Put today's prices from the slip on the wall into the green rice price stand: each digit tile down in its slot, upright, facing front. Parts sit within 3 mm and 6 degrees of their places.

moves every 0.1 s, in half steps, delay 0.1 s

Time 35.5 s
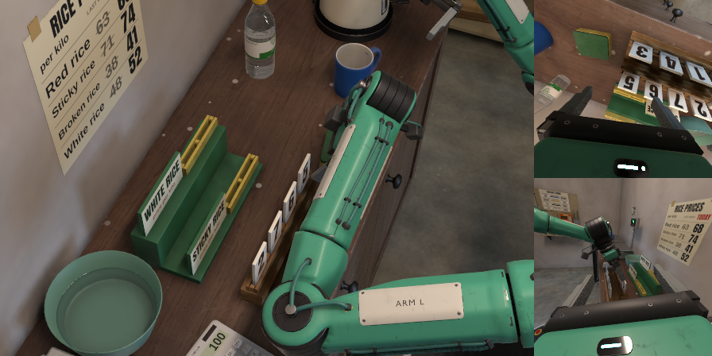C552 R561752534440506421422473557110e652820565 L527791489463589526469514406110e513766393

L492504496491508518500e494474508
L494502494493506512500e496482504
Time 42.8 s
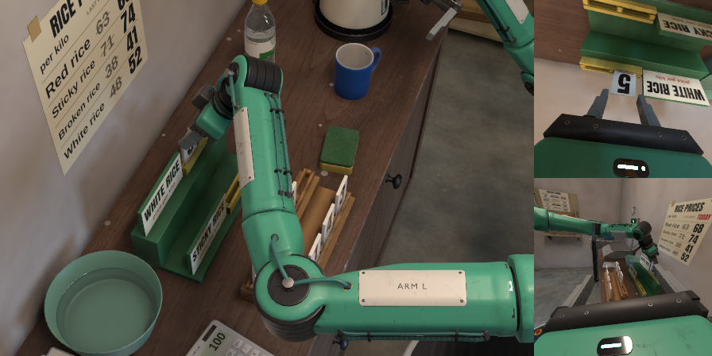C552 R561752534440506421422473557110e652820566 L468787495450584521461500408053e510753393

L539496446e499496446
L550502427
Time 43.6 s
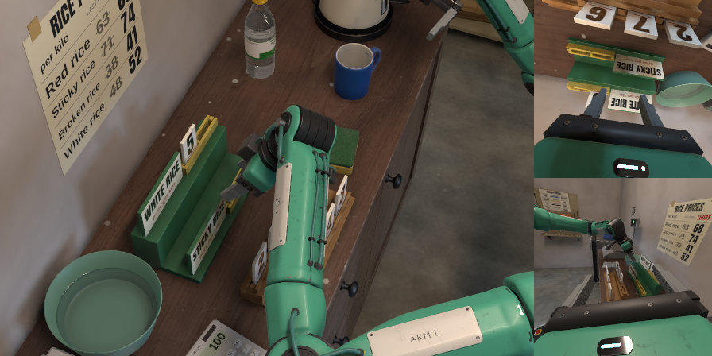C552 R561752534440506421422473557110e652820565 L489787465450584521461500408060e514755363

L555522407
L546530416498500498500
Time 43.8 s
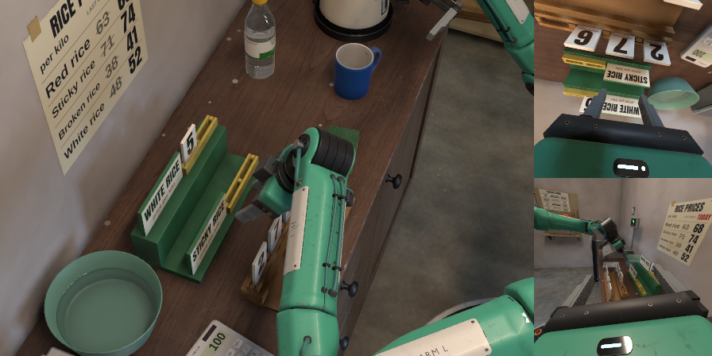C552 R561752534440506421422473557110e652820565 L495789456450584521461500408060e517755353

R502498498 L534536428
L518536455
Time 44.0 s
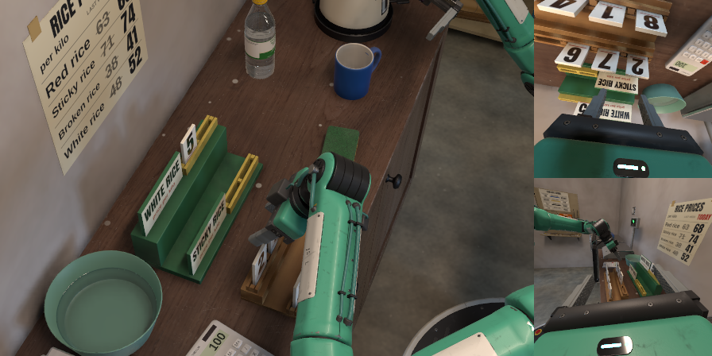C552 R561752534440506421422473557110e652820566 L500792446450584521461500408060e521756344

L503530480500500498500
L500516494
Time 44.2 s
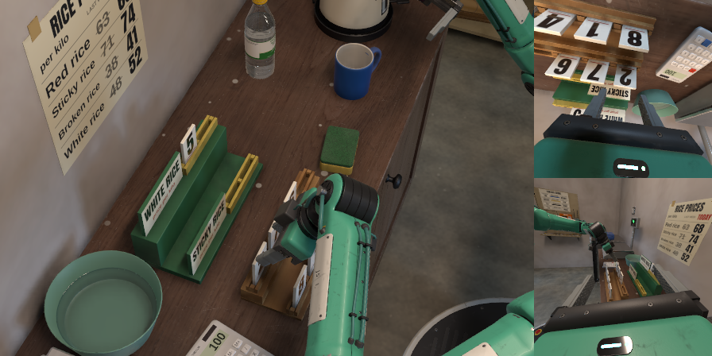C552 R561752534440506421422473557110e652820566 L502796441451584521461500408060e524757338

hold
hold
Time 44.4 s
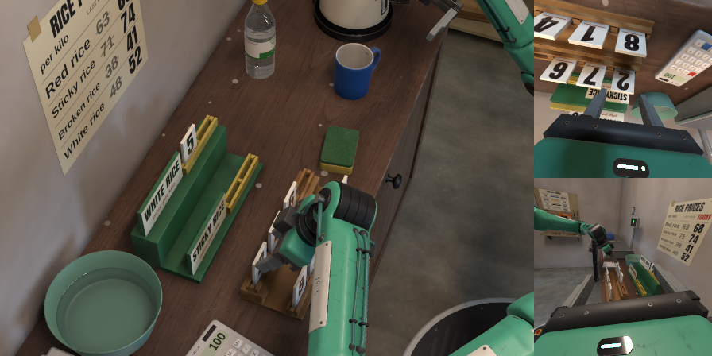C552 R561752534440506421422473557110e652820566 L502798440451585521461500408060e525758337

L502498500
hold
hold
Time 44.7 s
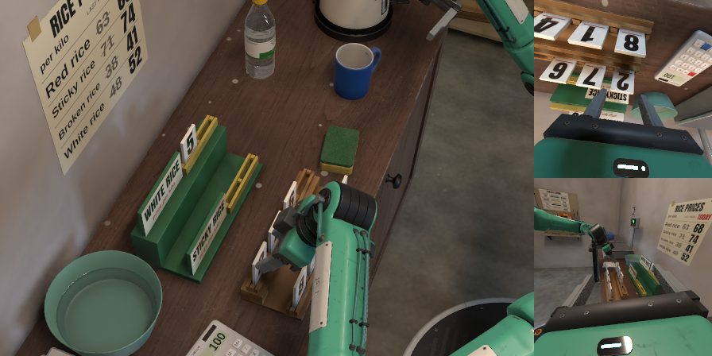C552 R561752534440506421422473557110e652820566 L502798440451585521461500408060e525758337

hold
L502500500
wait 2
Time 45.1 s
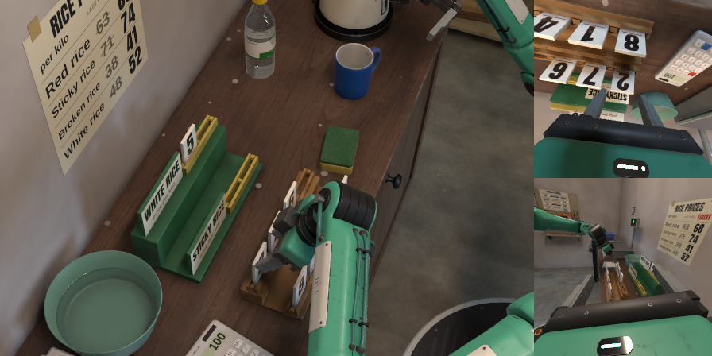C552 R561752534440506421422473557110e652820566 L502798440451585521461500408060e525758337

L502498500
hold
L498502502
L490512505
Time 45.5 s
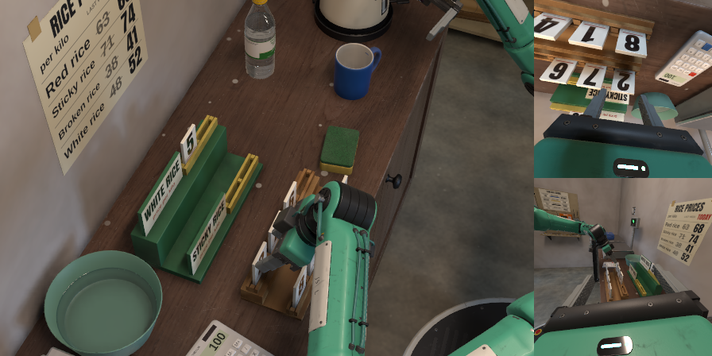C552 R561752534440506421422473557110e652820566 L502798440451585521461500408060e525759337

L486522507
L484526507
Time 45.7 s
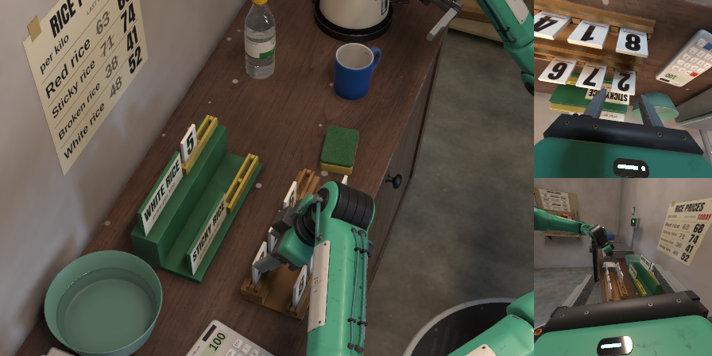C552 R561752534440506421422473557110e652820566 L501800441451585521461500408060e525759338

L486526507500500498500
L488522505
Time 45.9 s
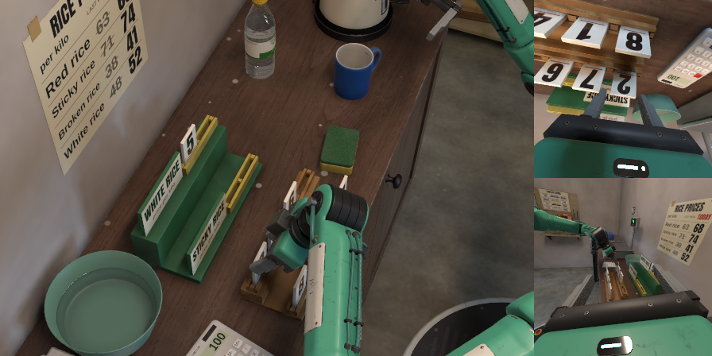C552 R561752534440506421422473557110e652820566 L499803442451585521461500408060e525761338

L494514502500500500500
L498506500
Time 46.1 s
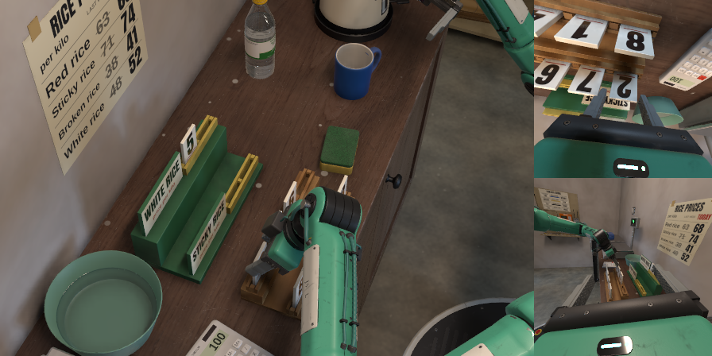C552 R561752534440506421422473557110e652820566 L498805443452585521461501408060e525762339

hold
hold
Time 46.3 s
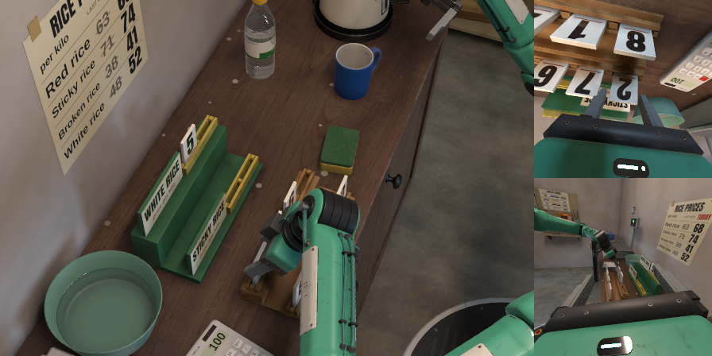C552 R561752534440506421422473557110e652820566 L497806443452585521461500408060e525762339

L502496500500500500478
hold
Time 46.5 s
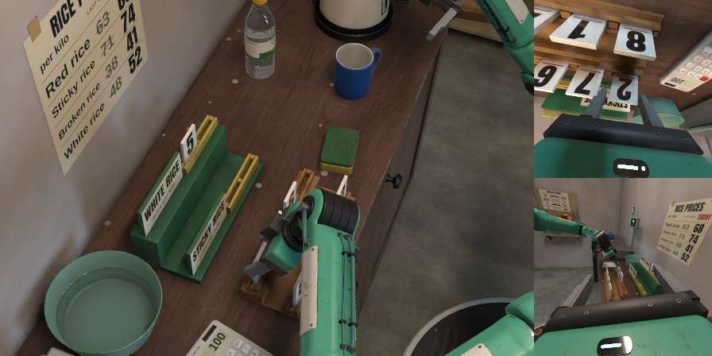C552 R561752534440506421422473557110e652820566 L497807443452585521461500408060e525762339

hold
hold
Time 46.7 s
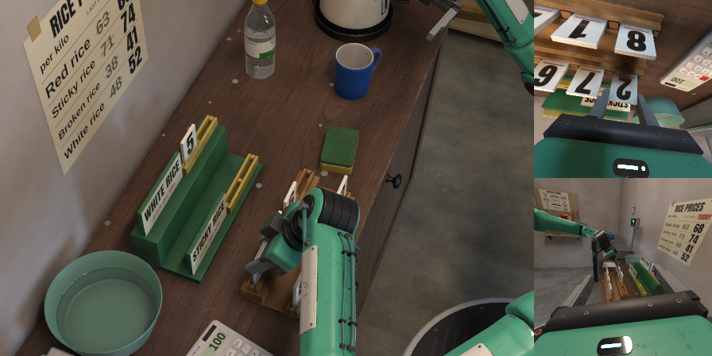C552 R561752534440506421422473557110e652820566 L497806443452585521461500408049e524762340

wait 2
L502492498
L500478498
L500462500e494480504
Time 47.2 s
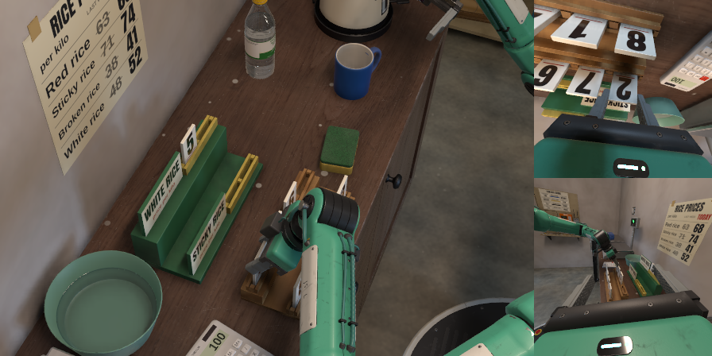C552 R561752534440506421422473557110e652820566 L497806443452585521461500408049e524762339

L498454504e490474509
L487450521
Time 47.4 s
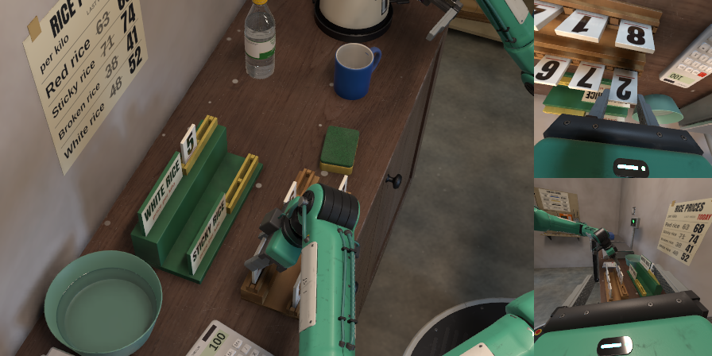C552 R561752534440506421422473557110e652820566 L497802443452585520461500408049e524760340

L472452543
L465452566
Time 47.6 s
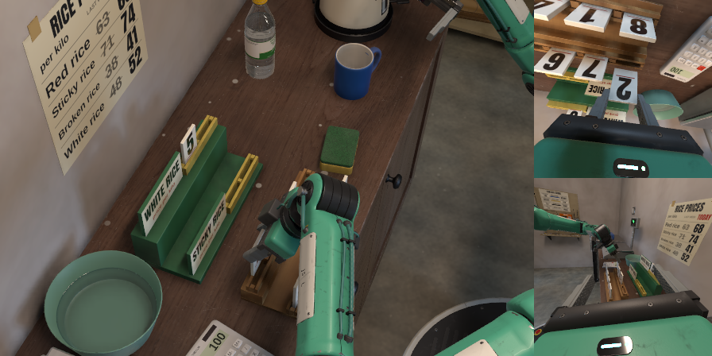C552 R561752534440506421422473557110e652820565 L496797445452585521461501408049e522758342

L464456580
L466458588500500502500
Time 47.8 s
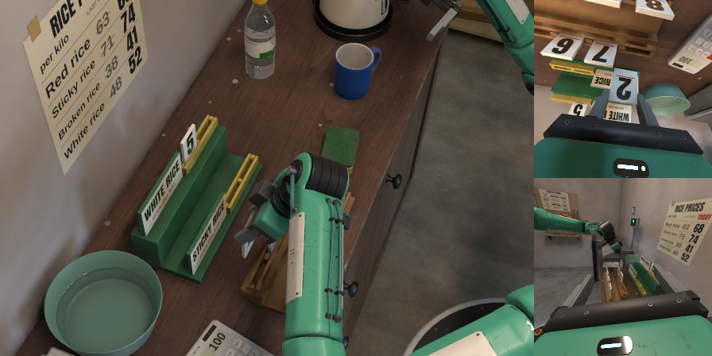C552 R561752534439506421422473557110e652820565 L492792452452586520461501408049e519756349

L471460592e467478600
L477462593
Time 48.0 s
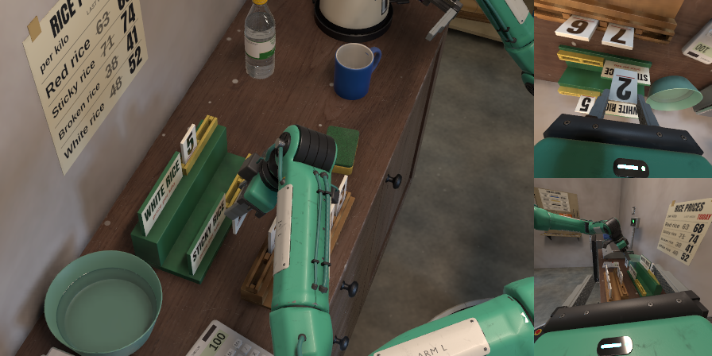C552 R561752534440506421422473557110e652820565 L488788461452586520461500408049e515755359

L479464595
L481468597
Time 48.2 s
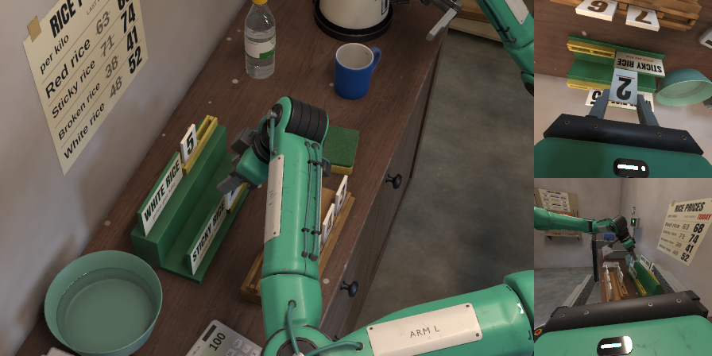C552 R561752534440506421422473557110e652820566 L485784472452585520461500408049e512752370

L481474597
L477480597
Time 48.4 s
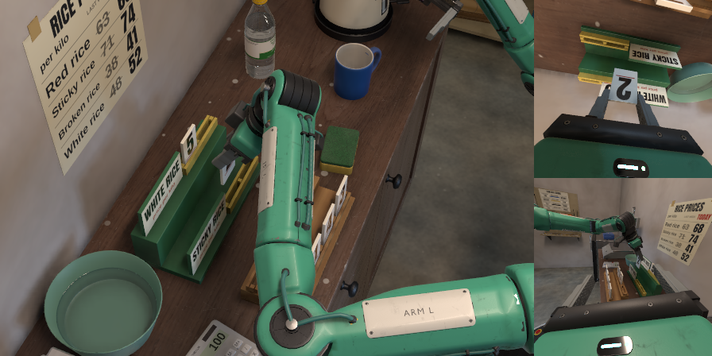C552 R561752534440506421422473557110e652820566 L482781482452586520461500408049e510750381

L473492596e503486598
L468506588e507488590
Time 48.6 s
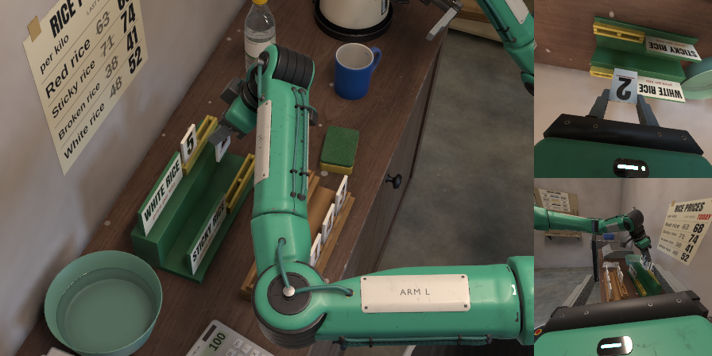C552 R561752534440506421422473557110e652820566 L480779493452586520461500408049e510749392

L464520572
L466530550
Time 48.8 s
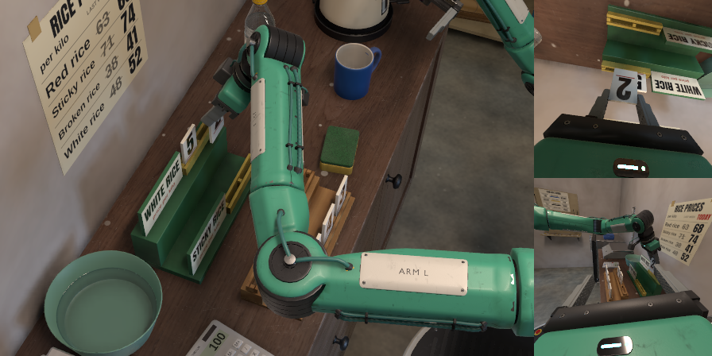C552 R561752535439506421422473557110e652820566 L476779504452586520461500408049e510747402

L475528527502500502500
L486520509
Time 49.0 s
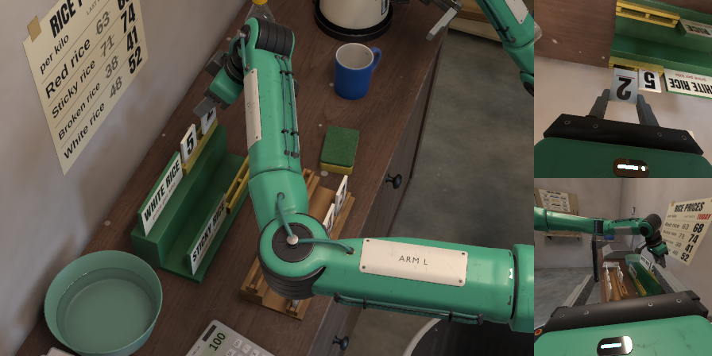C552 R561752535440506421422473557110e652820566 L472783510452586520461500408049e512748408

hold
hold
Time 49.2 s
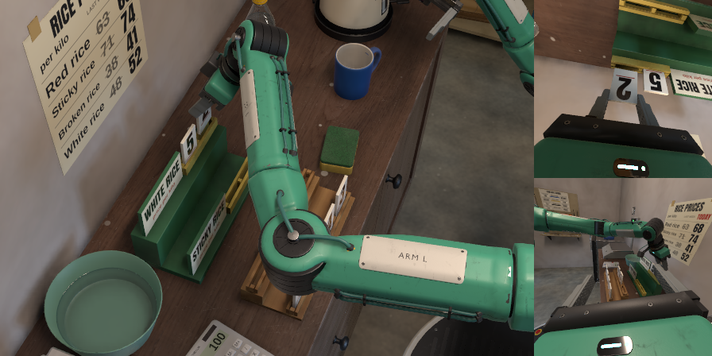C552 R561752534440506421422473557110e652820566 L471785512452585521462501408049e512750410

hold
hold
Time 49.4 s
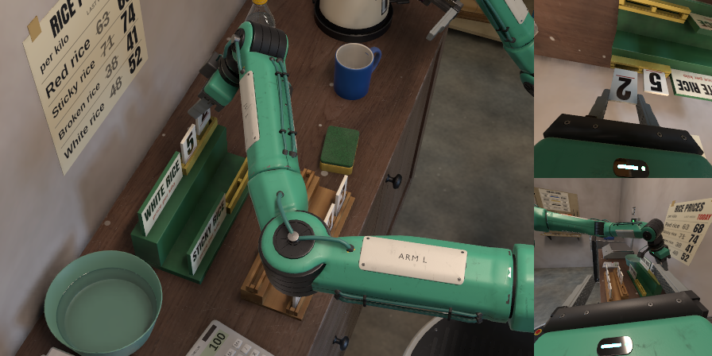C552 R561752534440506421422473557110e652820566 L471786511452585521461501408049e512750409

hold
L502498496
hold
L502498496
hold
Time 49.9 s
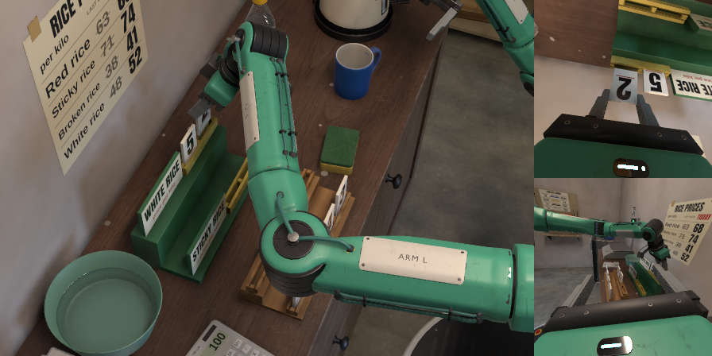C552 R561752534440506421422473557110e652820566 L471786511452585521461501408049e512750409

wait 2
L502502498
L504506498
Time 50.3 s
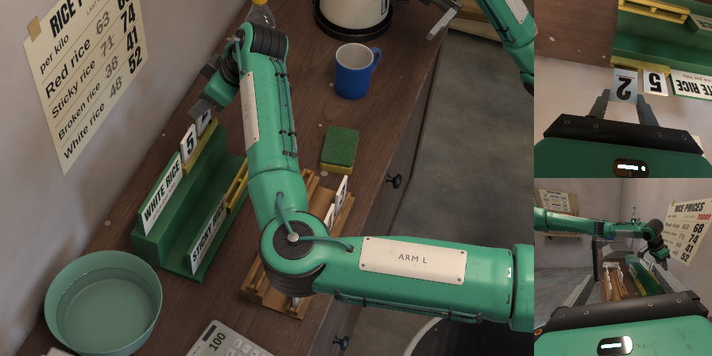C552 R561752534440506421422473557110e652820566 L471786511452585521461501408049e512750409

L504508498
L502510496
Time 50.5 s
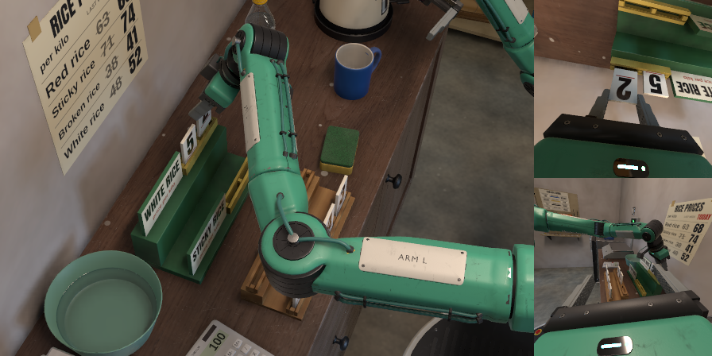C552 R561752534440506421422473557110e652820566 L471787511452585521461501408049e512750409

L502510496
L502510496
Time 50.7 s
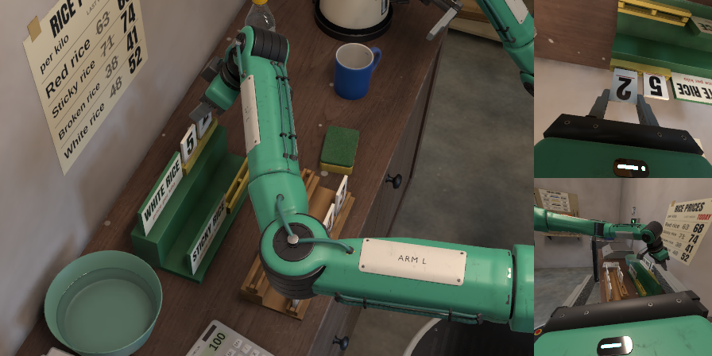C552 R561752534440506421422473557110e652820566 L471788511452585521461501408049e512751409

L502510498
L502512498
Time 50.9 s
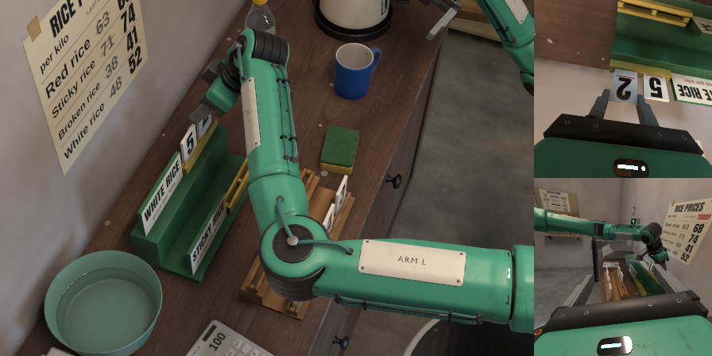C552 R561752534440506421422473557110e652820566 L471789511451585521461501408049e512752409

L502508498
L502508498
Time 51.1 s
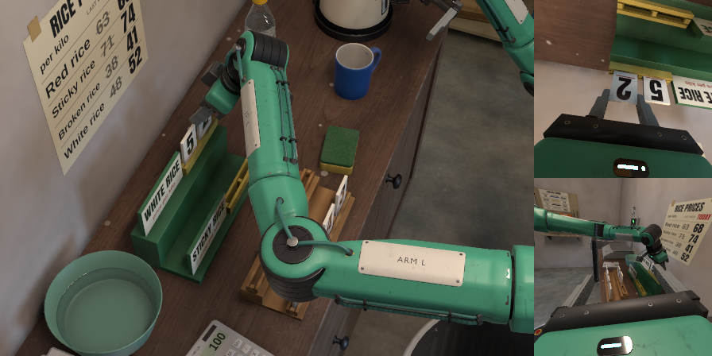C552 R561752534440506421422473557110e652820566 L471791511452585521461501408049e512753409

L502508498
L502508496
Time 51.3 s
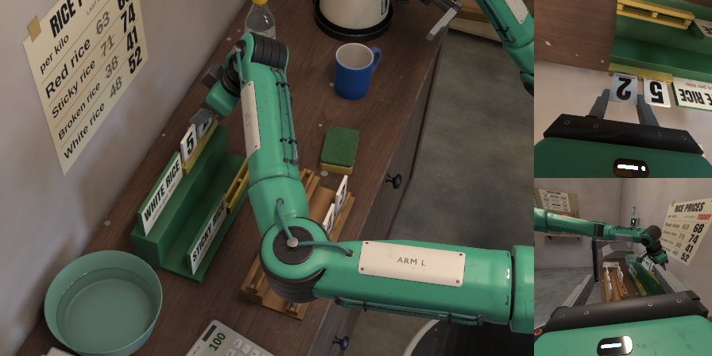C552 R561752534440506421422473557110e652820566 L471792511452585521461501408049e512753409

L504504496
hold
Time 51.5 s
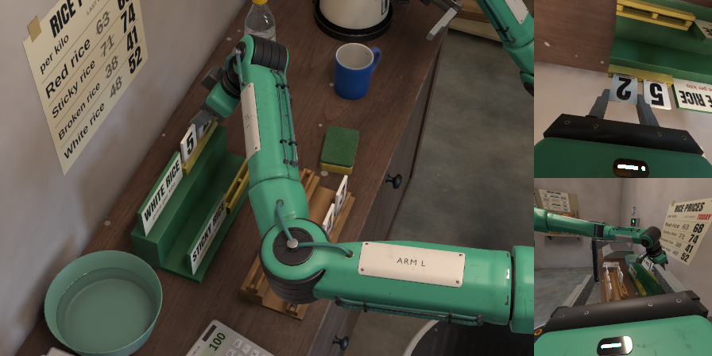C552 R561752534440506421422473557110e652820566 L471793511452585521461501408049e512754409

hold
L502500498500500498510
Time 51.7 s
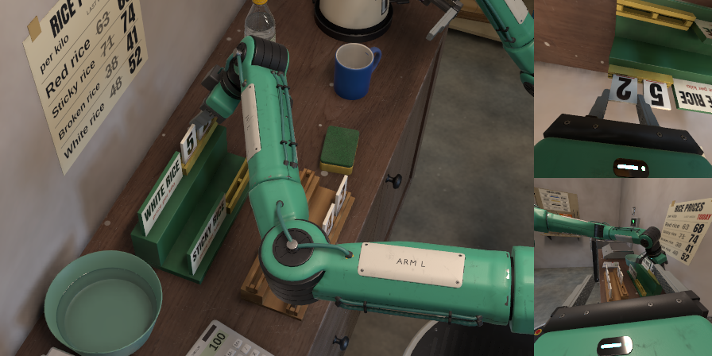C552 R561752534440506421422473557110e652820566 L471793511451585521461501408049e512754409

L502500498500500498504
hold
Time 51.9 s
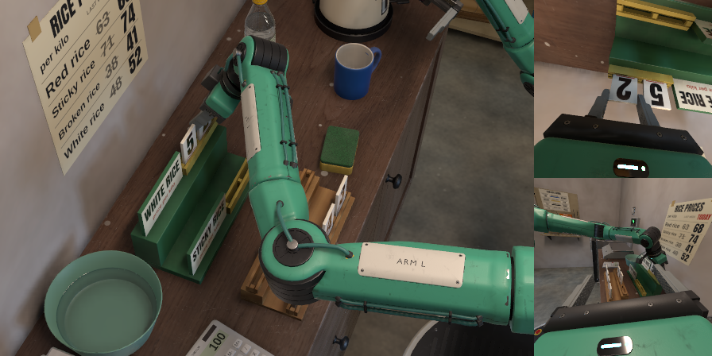C552 R561752534440506421422473557110e652820566 L471793511452585521461501408056e512754409

hold
L502494496
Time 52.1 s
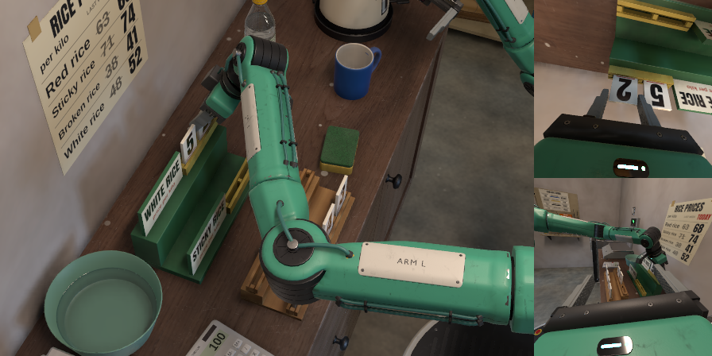C552 R561752534440506421422473557110e652820566 L471793511452585521461501408053e512754409

L510484493
L516472491500500502500
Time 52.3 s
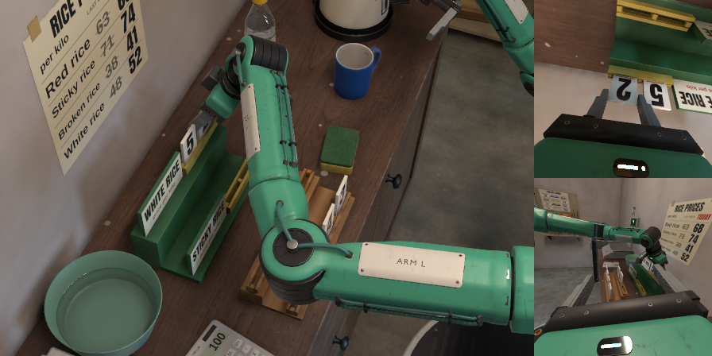C552 R561752534440506421422473557110e652820566 L471793511452585521461501408053e512754409

L523464485
L531462476500500500507e495482482
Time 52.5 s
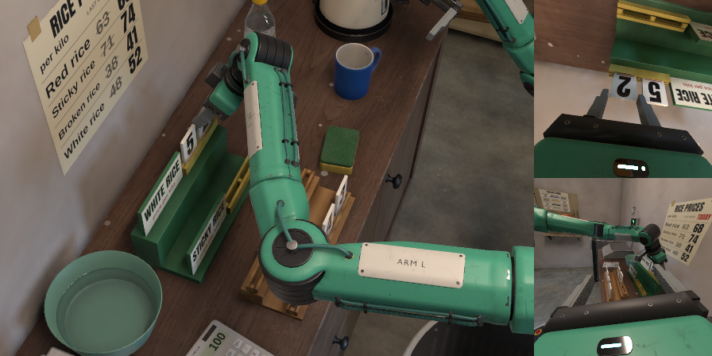C552 R561752534440506421422473557110e652820566 L473789510451585521461501408053e512753408

L542468458e492482464
L553478437
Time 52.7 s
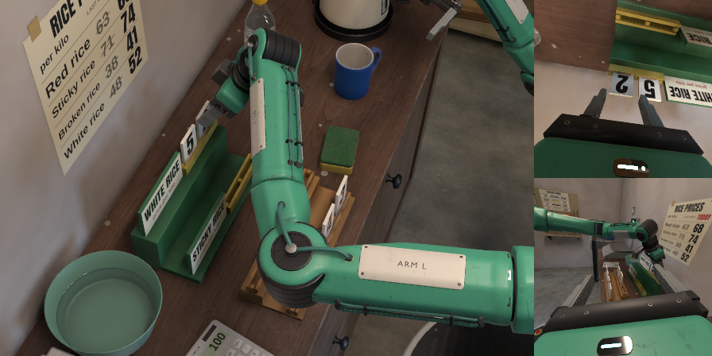C552 R561752535440506421422473557110e652820566 L477785507451585521461501408060e511751406

L560490423500498498500
L562498417
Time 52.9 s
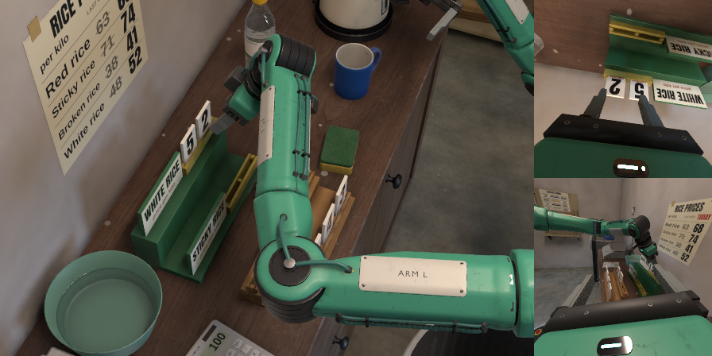C552 R561752534440506421422473557110e652820565 L483784500451585521461501408060e510750399

L562504415498500498500
L562508413498500496500e502508424
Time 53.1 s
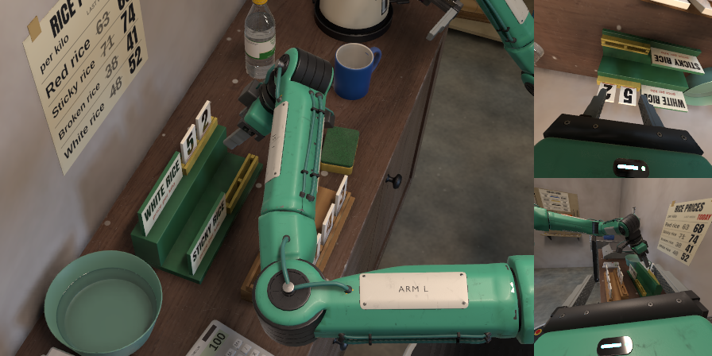C552 R561752534440506421422473557110e652820566 L489784491452585521462501408060e510752391

L562512411
L560514411
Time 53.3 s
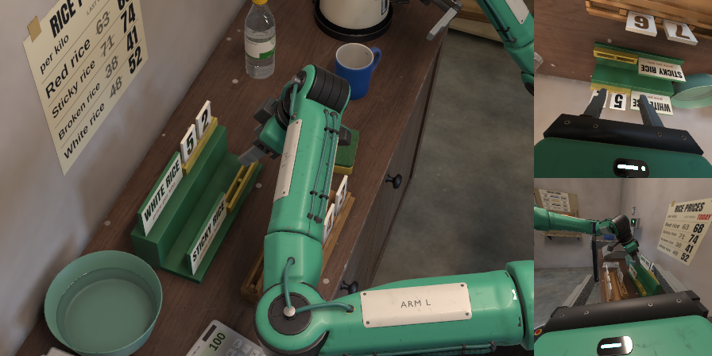C552 R561752534440506421422473557110e652820566 L496784482452586520462501408060e510752383

L556520411498500498500
L552528413
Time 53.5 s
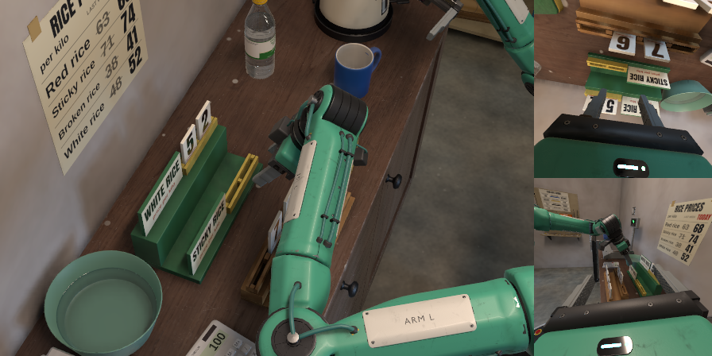C552 R561752534440506421422473557110e652820566 L502786472453586520462500408060e511754374

L542540424498500496500
L529546438e521520441
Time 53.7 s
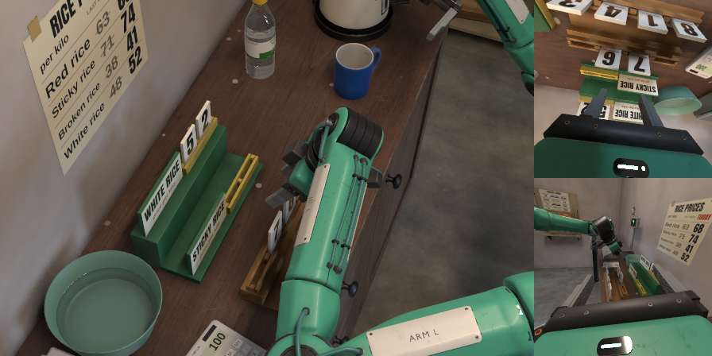C552 R561752534440506421422473557110e652820566 L507789463453586520461500408060e513756366

L512542463e514512461
L499532484
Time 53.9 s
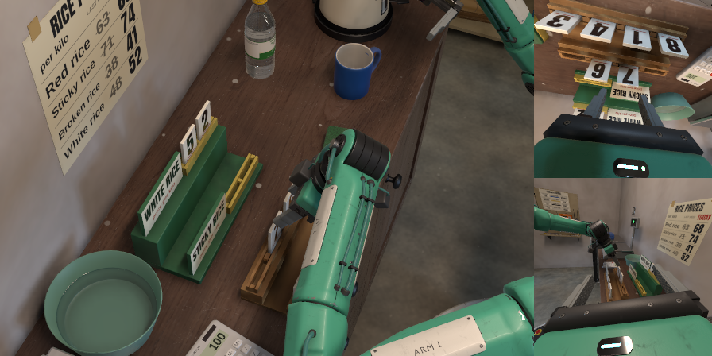C552 R561752534440506421422473557110e652820565 L510794458454587519462500408060e515758359

L498518496
hold
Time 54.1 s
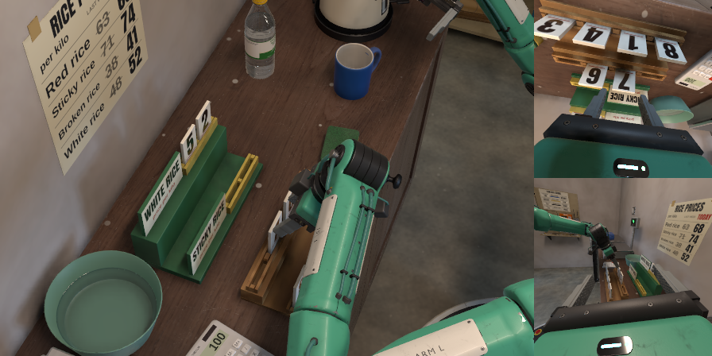C552 R561752534440506421422473557110e652820565 L509798457454587519462500408060e516759357

L502498498
hold
